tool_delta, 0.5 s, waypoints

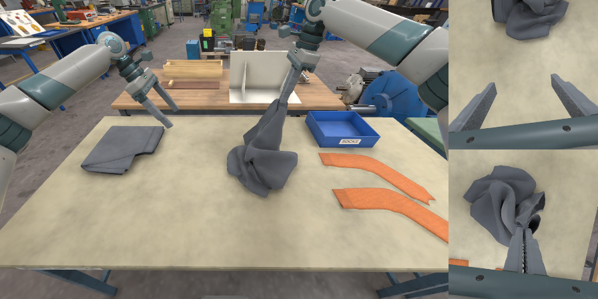R 212 299 581, -17 99 0, 0 0 100, 3. L -195 358 564, 50 86 0, -1 0 -100, 102. Base. Head 0 43. Camera 568, 0 69 73, 100 0 0

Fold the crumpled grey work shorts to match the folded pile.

R516486460500505500497 L502507490500505500500 B500500500
